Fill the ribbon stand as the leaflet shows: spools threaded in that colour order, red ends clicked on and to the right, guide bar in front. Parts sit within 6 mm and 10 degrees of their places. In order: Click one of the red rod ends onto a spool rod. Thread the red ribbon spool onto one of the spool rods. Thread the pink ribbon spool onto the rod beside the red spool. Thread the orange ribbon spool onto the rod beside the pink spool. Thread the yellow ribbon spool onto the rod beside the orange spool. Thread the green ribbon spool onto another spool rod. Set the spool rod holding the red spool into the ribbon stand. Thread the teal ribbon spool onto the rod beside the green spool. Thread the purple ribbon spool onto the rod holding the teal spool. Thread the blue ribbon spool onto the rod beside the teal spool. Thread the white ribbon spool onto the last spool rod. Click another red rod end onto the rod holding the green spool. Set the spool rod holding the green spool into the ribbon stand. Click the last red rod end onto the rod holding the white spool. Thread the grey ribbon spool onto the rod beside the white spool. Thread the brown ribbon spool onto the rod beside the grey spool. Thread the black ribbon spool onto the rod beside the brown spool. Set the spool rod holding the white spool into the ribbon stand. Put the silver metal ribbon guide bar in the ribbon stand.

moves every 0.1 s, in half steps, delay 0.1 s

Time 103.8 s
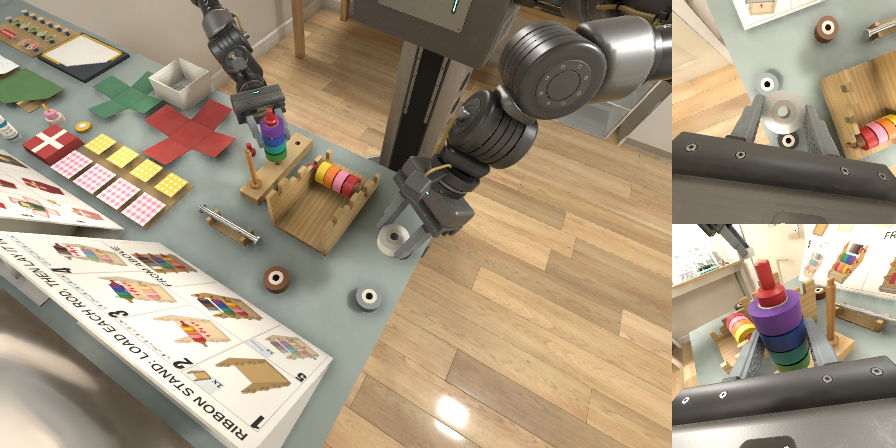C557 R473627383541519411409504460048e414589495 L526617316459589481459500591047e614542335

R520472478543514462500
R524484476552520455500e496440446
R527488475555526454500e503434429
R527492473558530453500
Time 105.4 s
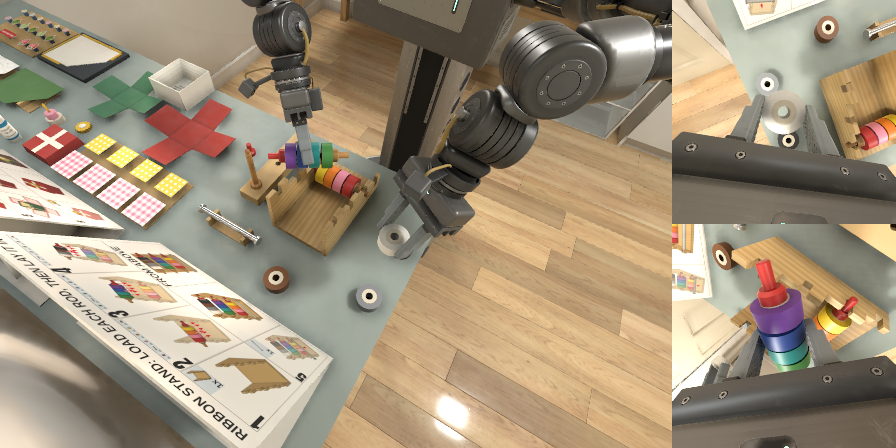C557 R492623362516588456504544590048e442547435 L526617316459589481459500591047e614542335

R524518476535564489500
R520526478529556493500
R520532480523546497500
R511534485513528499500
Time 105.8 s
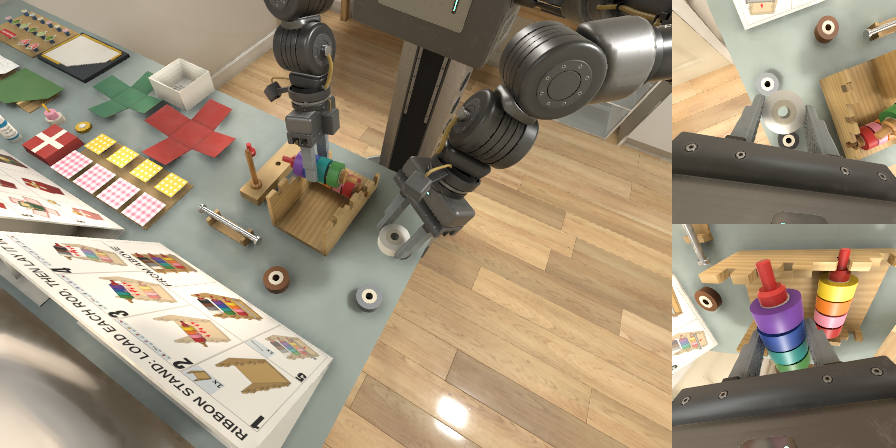C557 R497626358509595471541523588048e454548425 L526617316459589481459500591047e614542335

R506532492
R499520497500504500500
hold
hold
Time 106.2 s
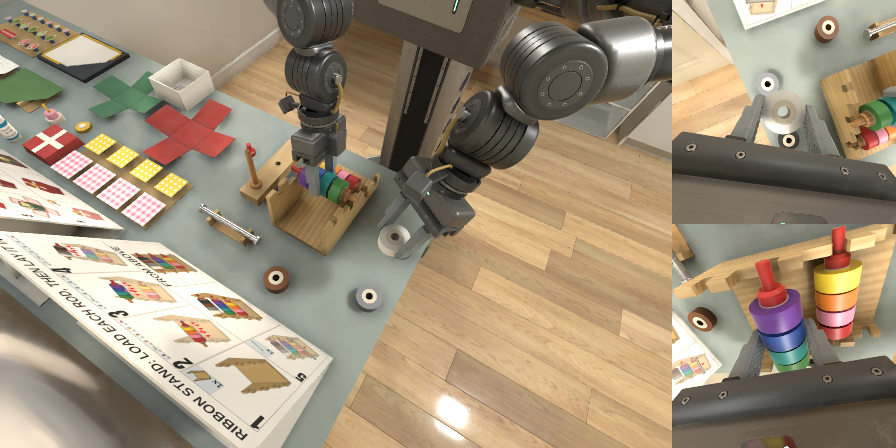C557 R498633356505597477552517583048e460552420 L526617316459589481459500591047e614542335

hold
hold
hold
R499504502
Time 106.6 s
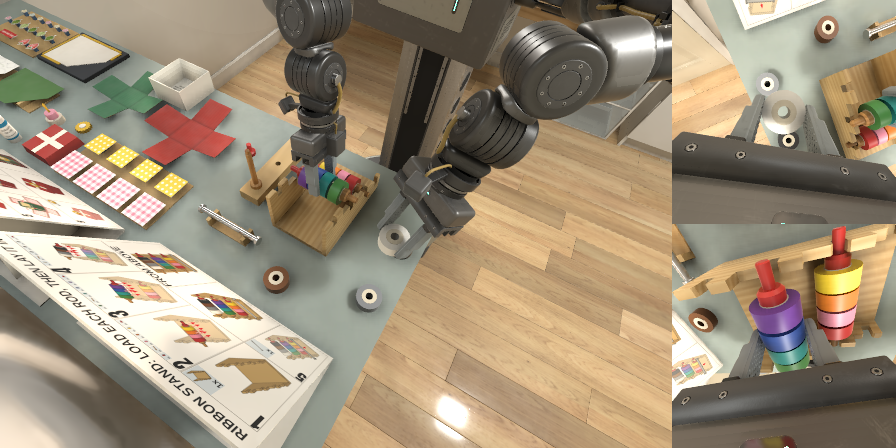C557 R498632356505597476553517583048e460552420 L526617316459589481459500591047e614542335

R498510504
R498518504
R499522502e497506501
R500524500
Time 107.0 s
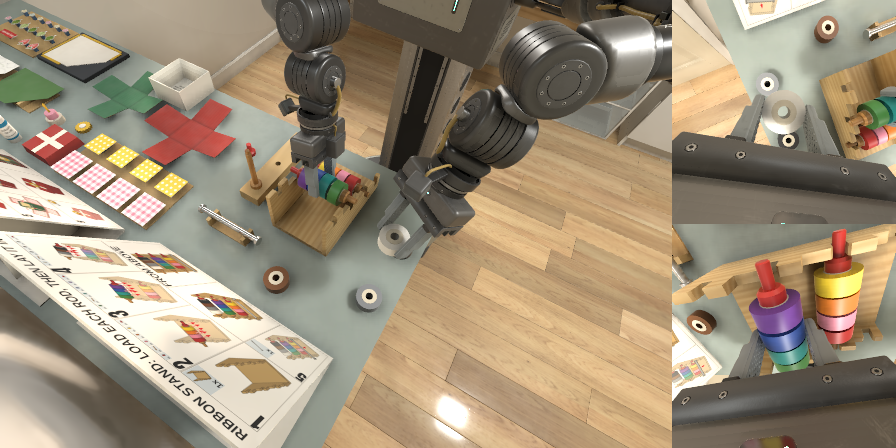C557 R498635356506597476552517583048e459554420 L526617316459589481459500591047e614542335

R500522500
R500520500
R500516500
hold
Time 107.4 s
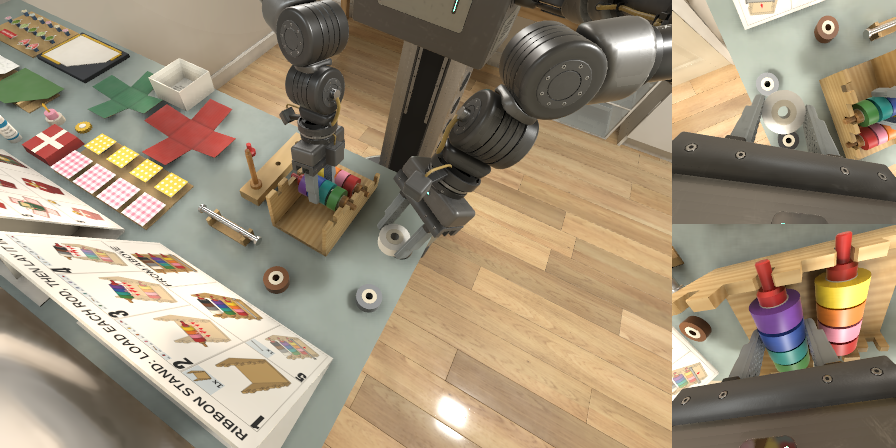C557 R498640356505597476553517583048e459556420 L526617316459589481459500591047e614542335

hold
hold
R499500502500500500510
hold
hold
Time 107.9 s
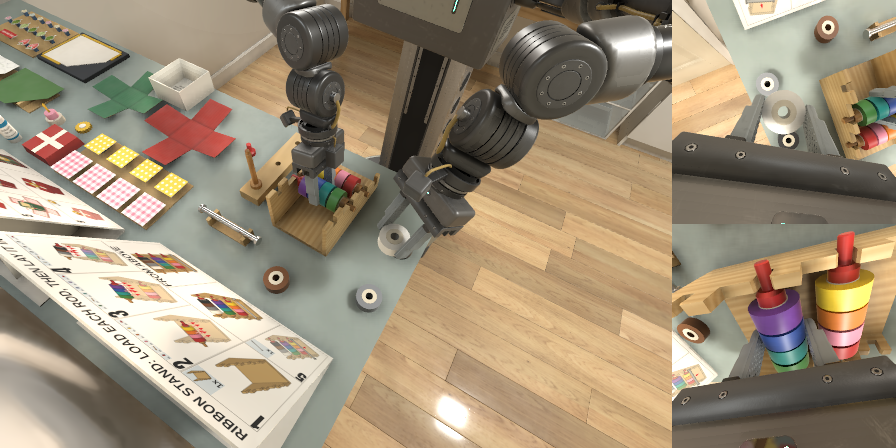C557 R498640356505597476552517583048e459557420 L526617316459589481459500591047e614542335

hold
hold
R500484504
R498464510500498500500
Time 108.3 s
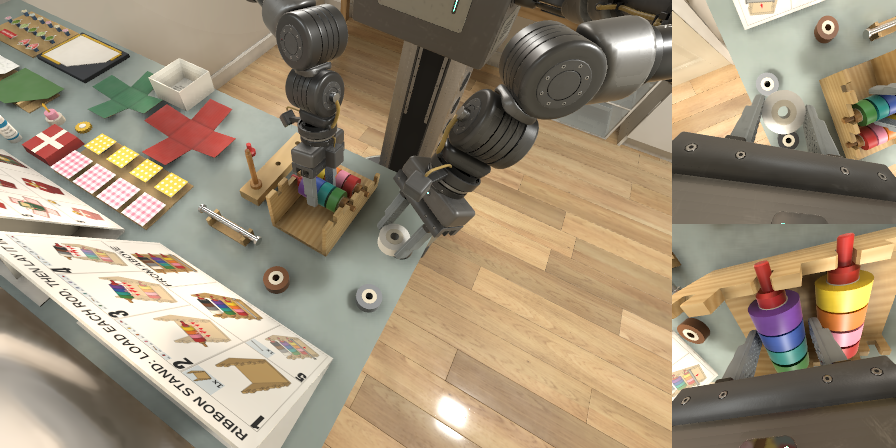C557 R498640356505597476552517583058e459556420 L526617316459589481459500591047e614542335

R489450519499488502500
R476452529496474505500
R461460540494456508500
R447466551491438511476
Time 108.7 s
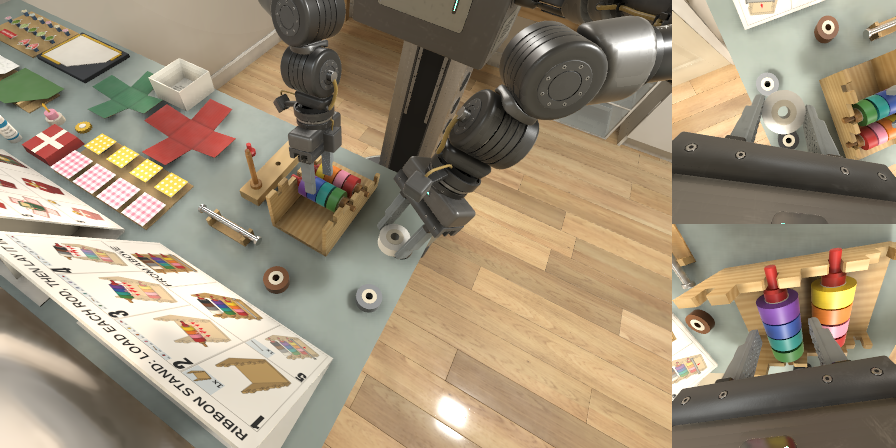C557 R495631361506597475541520589058e452549426 L526617316459589481459500591047e614542335

R441474555489428515500 L485498513
R439480559488426517500e434468570 L469498530
R440482557487426519500 L446498553
R438484556487426519500 L428498569
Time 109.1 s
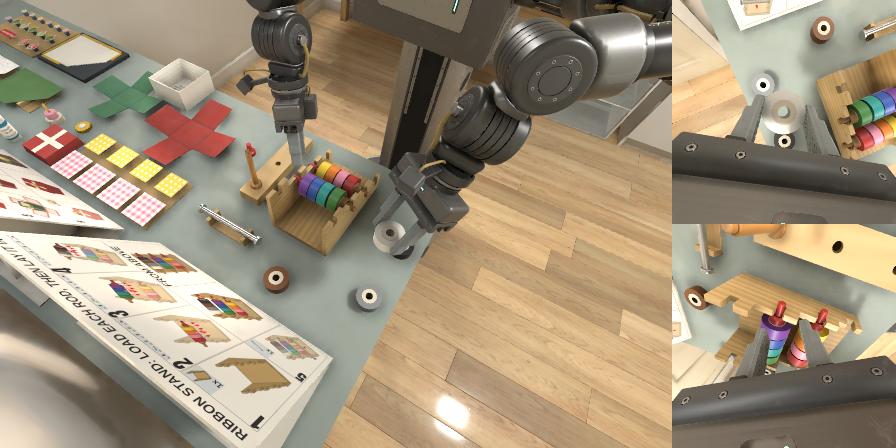C557 R485627370509596472498528596034e442545436 L524617319459589481459500591047e612541335

R439484554487426519500 L414498582
R438486556487424520500 L407498588
R438486556487426520500 L406496590e394486528
R438488556484426521500 L406496590e393484536
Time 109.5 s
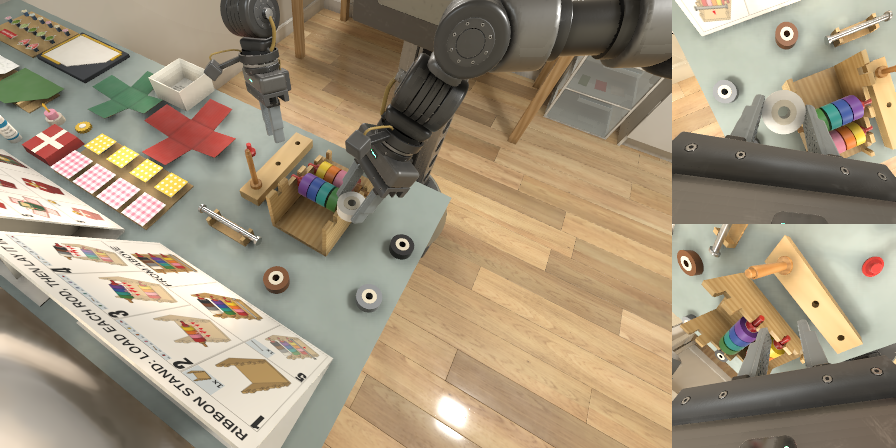C557 R470623383512594468441533574034e427541456 L505617336459589481459500591047e588539339

R442488553484426521500 L409494589499498502500e394486543
R441488555483426523500 L406496590e393494549
R441488555483428523500 L410498585e400496554
R439488554482428525500 L416498581e407498557
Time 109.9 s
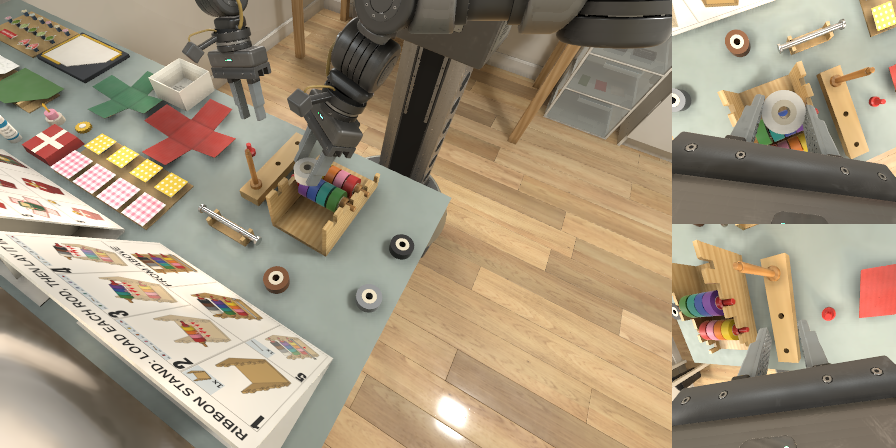C557 R458621394515592464409527531034e419540474 L486616354459589481458500591047e566537349

R443488551482430525500 L427496573e421498555
R445488550482434525500 L438496560e437500549
R453490543486442522500 L455498543
R461490535487452519500 L470498528
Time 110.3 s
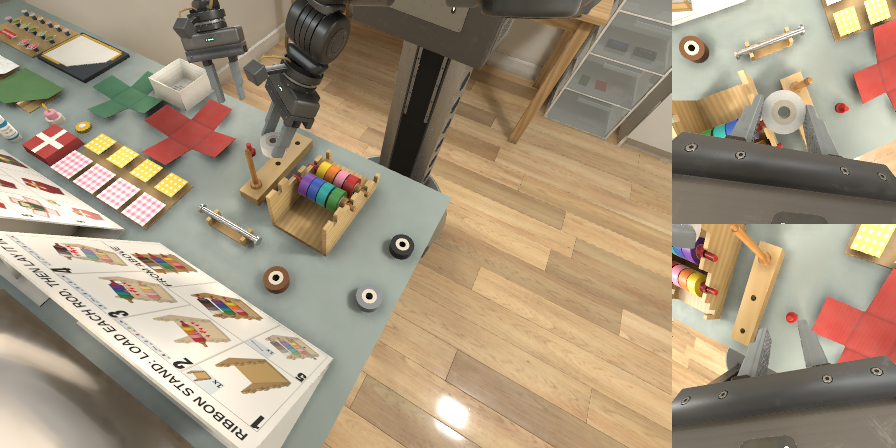C557 R446618405518590460402511482034e415542491 L471616368459589481458500591047e552537359

R472494525490466513500 L485500515
R481496518493476510500
R490498509498486505500
R497498503499494502500 L501498498
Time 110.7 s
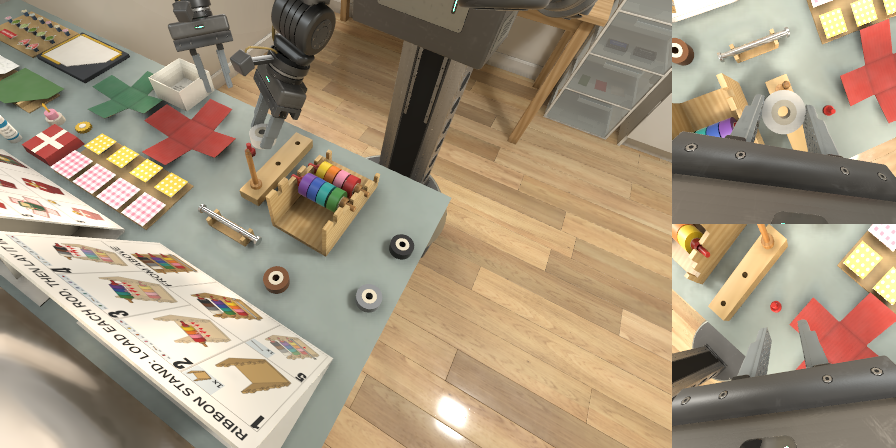C557 R441617410519589459409501460034e415543498 L468616371459589481458500591047e550537361

hold
hold
hold
L491500496
L482502492
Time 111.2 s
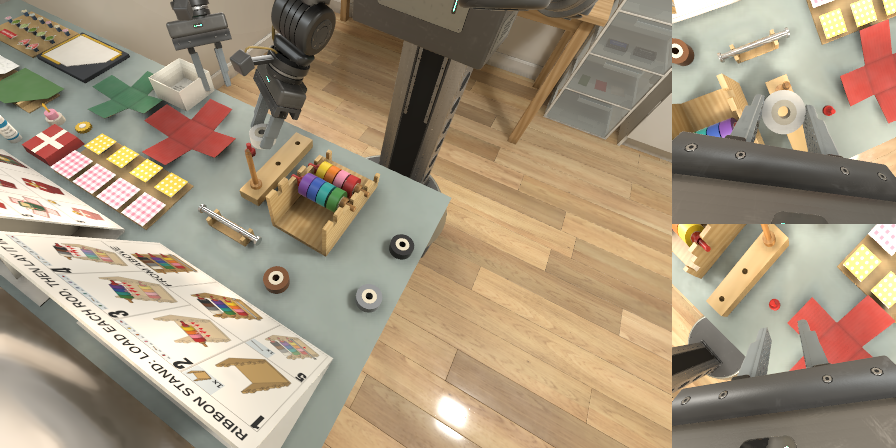C557 R441617410519589459409500458034e415543498 L468615371459589481458500591047e550538361

L471504487
L465504485
L471504487
L480504491
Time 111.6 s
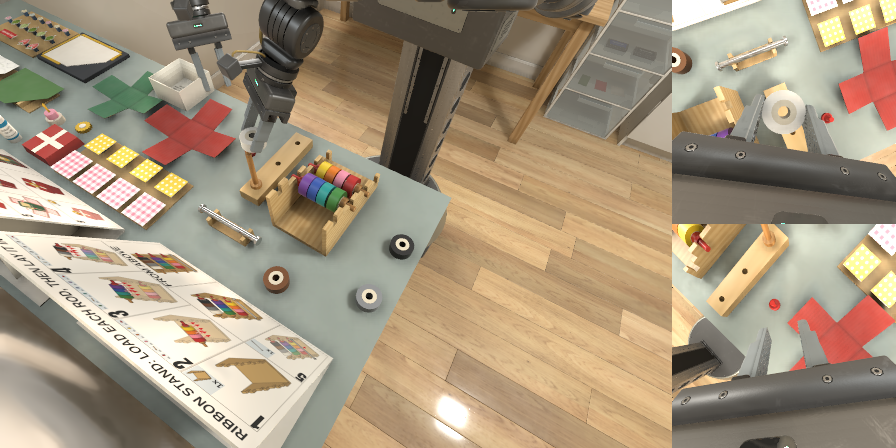C557 R441617410519589459409500458034e415543498 L463616369459589481458500591047e547539363

L491508496
L496514498
L500524500
L500532500
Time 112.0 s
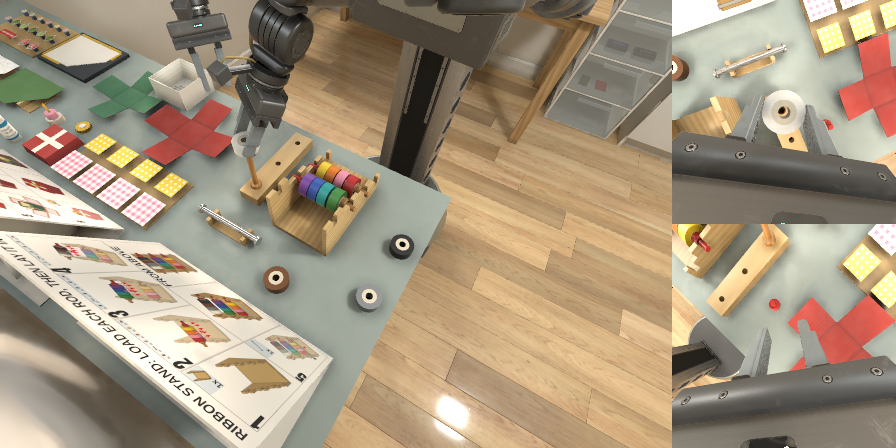C557 R441617410519589459409500458034e415543498 L460618368459589481458500591047e545541364

L500544500
L500552500
L500560500
L500564500
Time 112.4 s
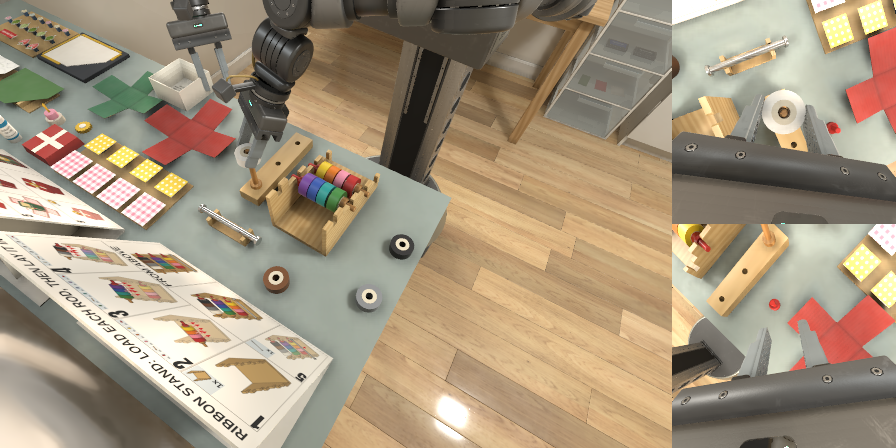C557 R441617410519589459409500458034e415543498 L460628368459589481458500591047e544549363

L503562499
L502556501
L502544501
L502532501
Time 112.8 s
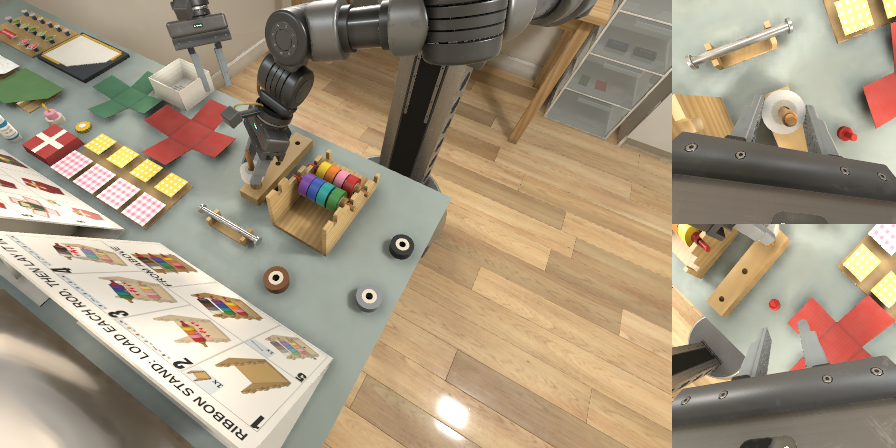C557 R441617410519589459409500458034e415543498 L460640368459589481458500591047e542557363

L500516500
hold
hold
hold
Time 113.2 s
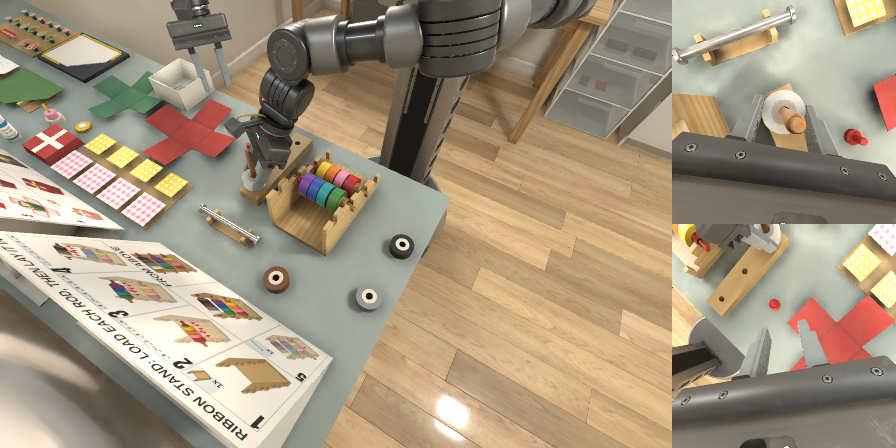C557 R441617410519589459409500458034e415543498 L460643368459589481458500591047e542558363

L501498498500500500519
hold
hold
hold
hold
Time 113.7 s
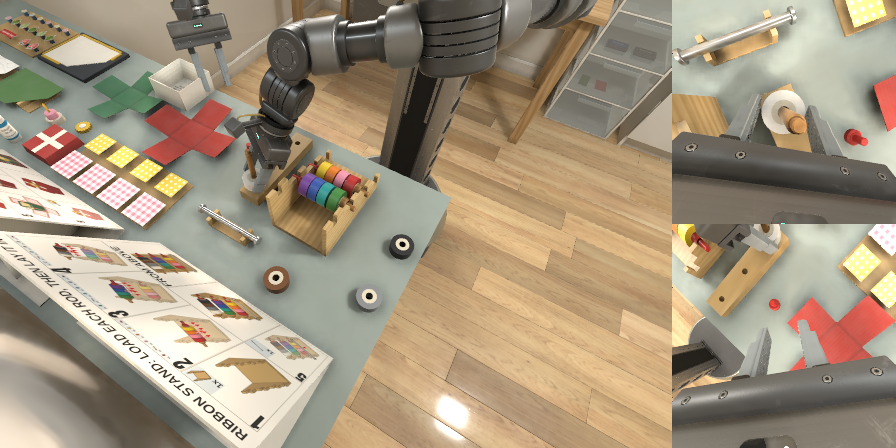C557 R441617410519589459409500458034e415543498 L460643367459589481458500591066e542558363

hold
hold
L500482500
L502458501
R510514493 L503426497e512446499
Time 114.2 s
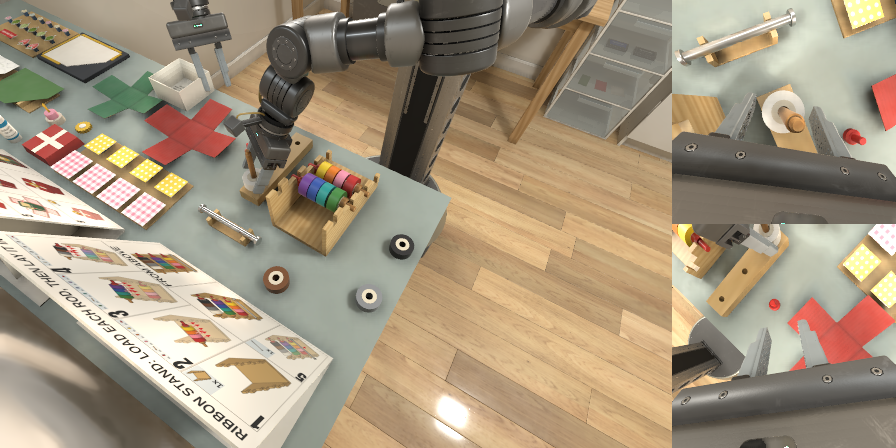C557 R441617410519589459409500458034e415543498 L460639367459589481458500591066e543556362

R519534482 L510402493e519428497
R533560469 L524390476e537422486
R542578459e501530433 L540394459e552426475
R543580458 L559420434
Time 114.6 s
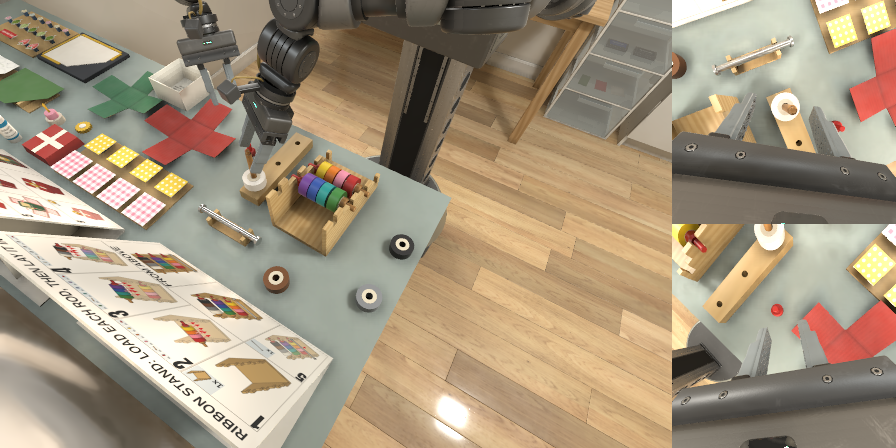C557 R446628404519589459409501458034e414547489 L464619363459589480458500591066e550541360

R539570460 L575446419
R530554472 L588480410
R521536481 L589500408
R511520490 L589518408
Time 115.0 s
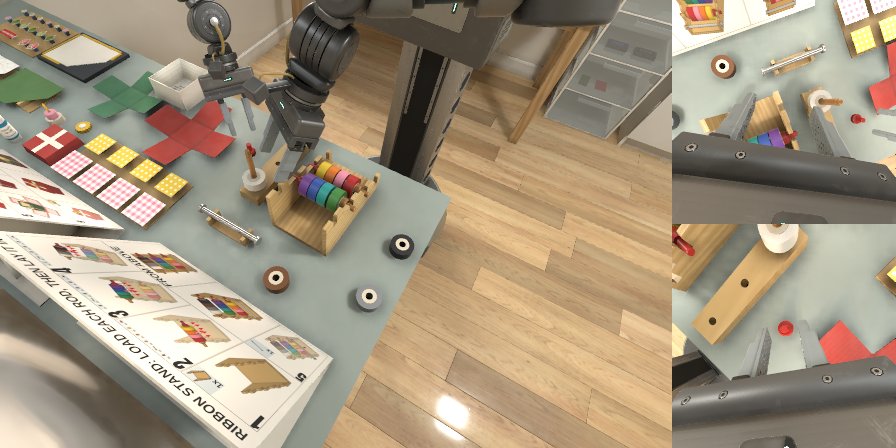C557 R453640398519589459409501458034e415553478 L481613346459589481458500591066e568537348

L585528411
L584536413e589522456
L585542411e587526462
L584544413e584530467
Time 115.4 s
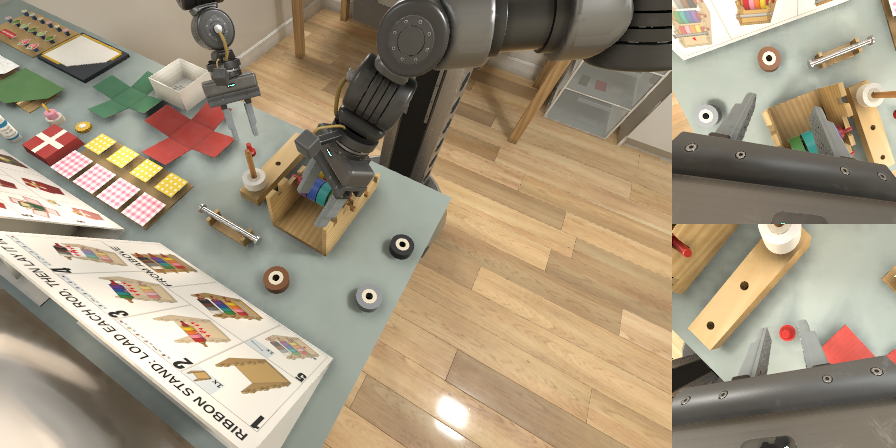C557 R453640398519589459409500458034e415554478 L498619328459589481458500591066e586541339

L584548413e580536472
L577550420e571534479
L572558427
L556558442
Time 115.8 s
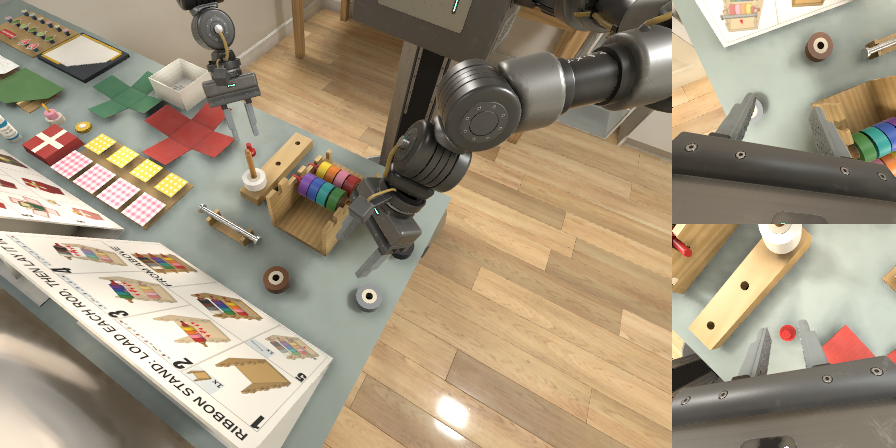C557 R453640397519589459409500458034e415554478 L514630311459589481458500591066e601549334

L542558455
L522548475
L509538489500500500500
L503524499
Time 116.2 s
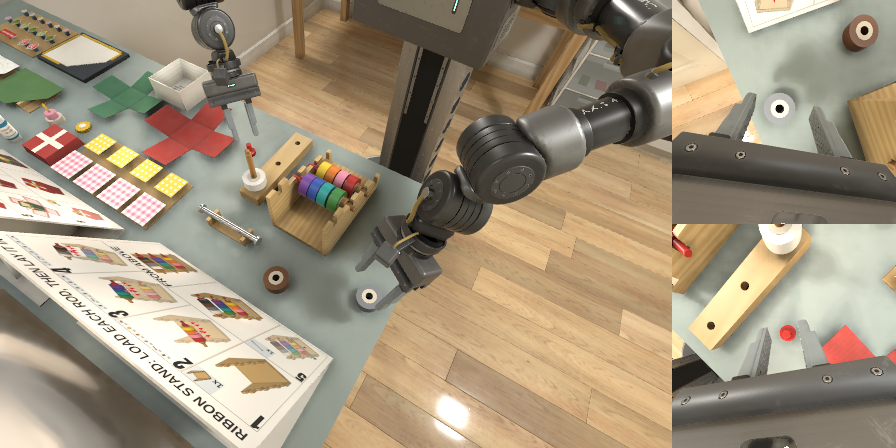C557 R453640397519589459409500458034e415554478 L520640305459589481458500591066e604556332

hold
hold
hold
R501524503 L499514502
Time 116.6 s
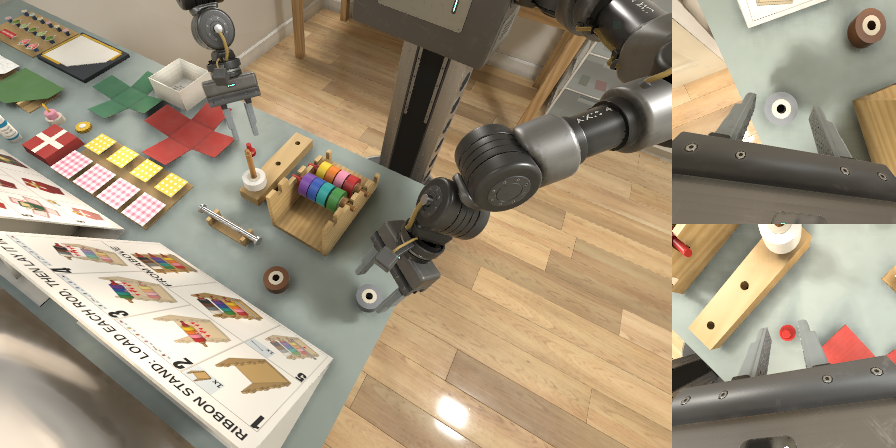C557 R453640398519589459409500458034e415554478 L520641305459589481458500591066e605557332

R501546503 L497530501
R499552502 L498544499
R500540500499500502466 L498544499
R500522500 L502538501
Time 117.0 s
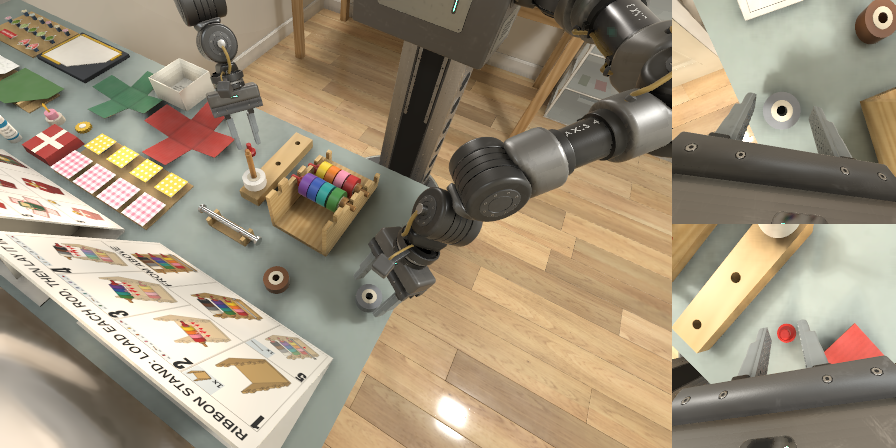C557 R453650398519589459409500458034e415560476 L520649305459589481458500591066e603561332

L502524501
L502514501
hold
R500500500
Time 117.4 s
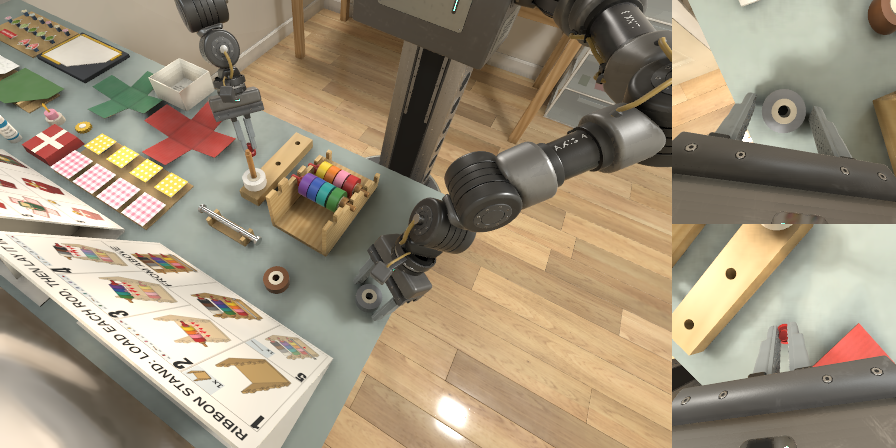C557 R453650398518589459409500458010e415561476 L520653305459589481458500591066e603564332

L500498500500500500472
L500498500
hold
hold
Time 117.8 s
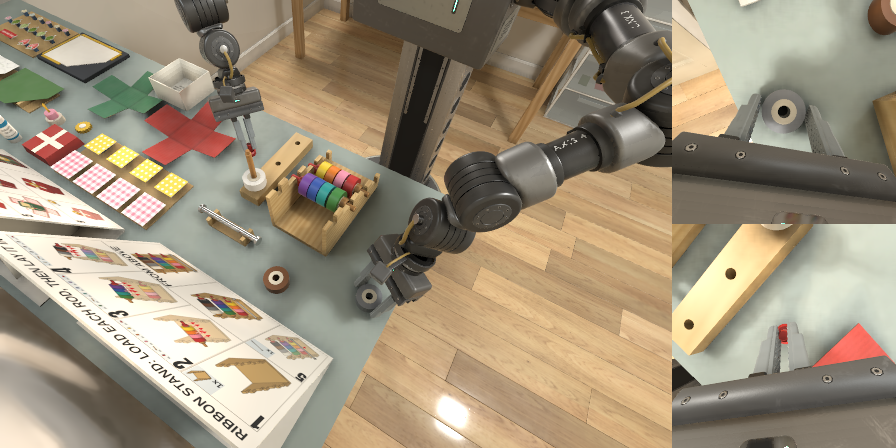C557 R453650398518589459409500458010e415561476 L520653305459589481458500591048e603564332

hold
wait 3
R499476502e501480503 L500478500
R494450499e500464511 L499452502
R476420500e501444522 L492418509
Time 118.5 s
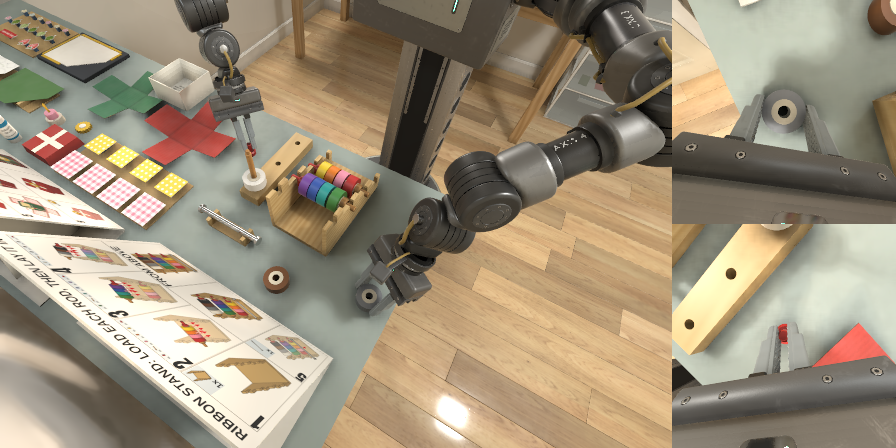C557 R453648398518589459409500458010e415557477 L520650305459589481458500591047e603561332

R456404505 L484400521
R435402504 L463396540e482432512
R422412503501500498500 L446406559e460436515
R422428503 L428426573e441446520
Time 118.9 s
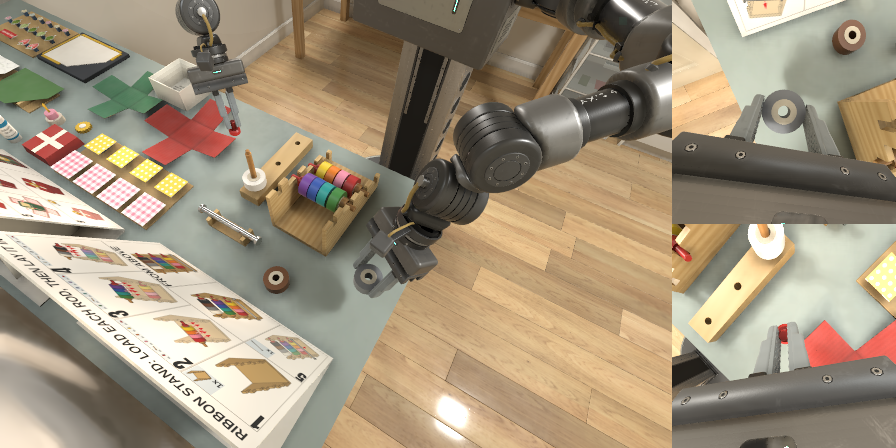C557 R443629398519589458409499458010e415546485 L515631310458589481458500591047e600548334

R433442503 L420444583e429458523
R452458501 L415462589e416470527
R468472499 L414472591e415478530
R483486499 L411480594e407480538
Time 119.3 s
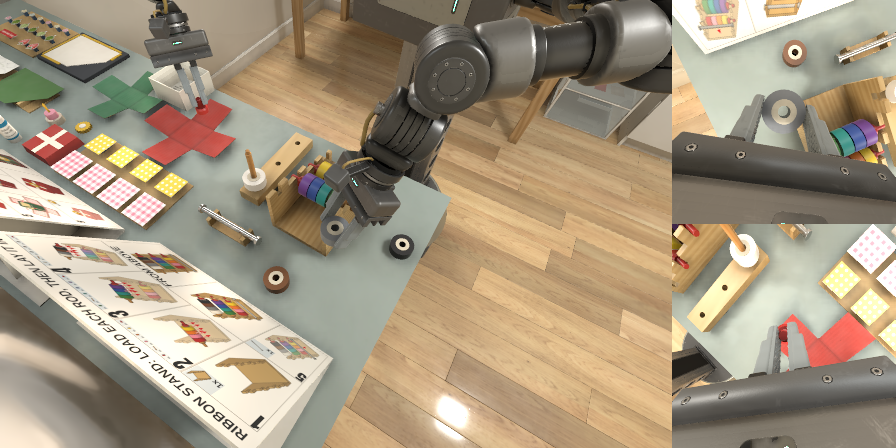C557 R432619399519589459409500458010e416542488 L501621325459589481458500591047e589543337

L411486592
L411490594
L412492595
L417492590
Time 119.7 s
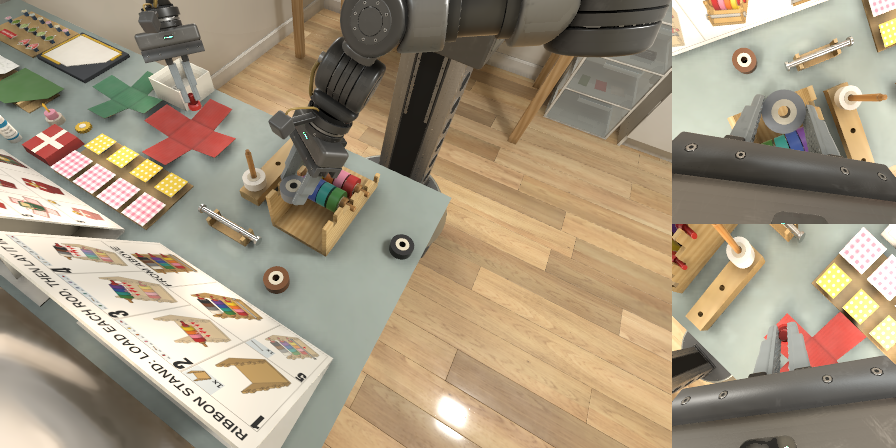C557 R429617399519589459409500458010e416541489 L480617346459589481458500591047e564540349

L421490585
L433492573
L443494560
L460496541
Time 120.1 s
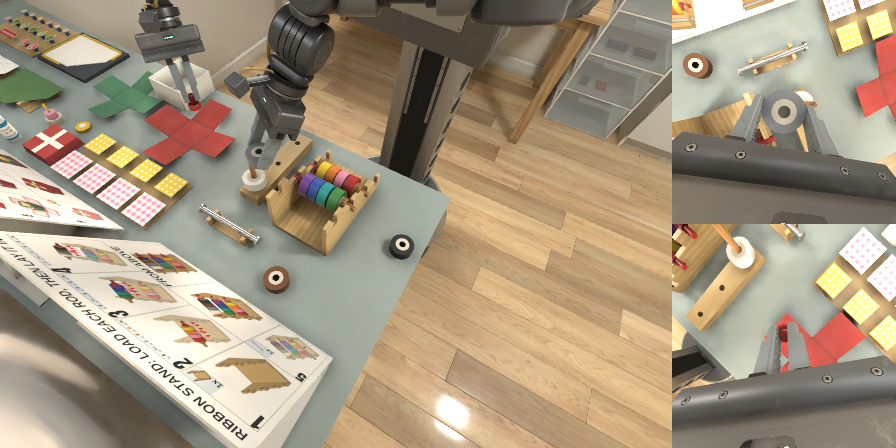C557 R429617399519589459409500458010e416541489 L467616361459589481458500591047e552539358

L474496530
L487498514
hold
hold
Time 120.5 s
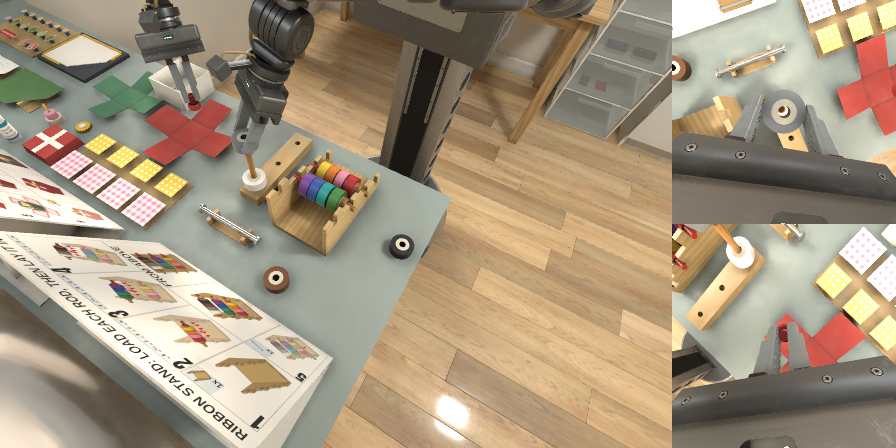C557 R429617399519589459409500458010e416541489 L460615368459589481458500591047e546540364

hold
hold
L500510500
L500522500
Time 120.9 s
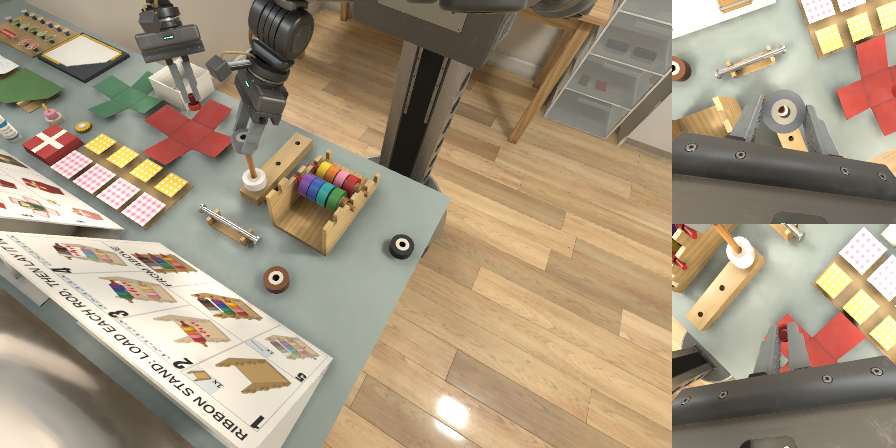C557 R429617399519589459409500458010e416541489 L460616368459589481458500591047e546540364

L500532500
L502534501
L502544501
L500552500
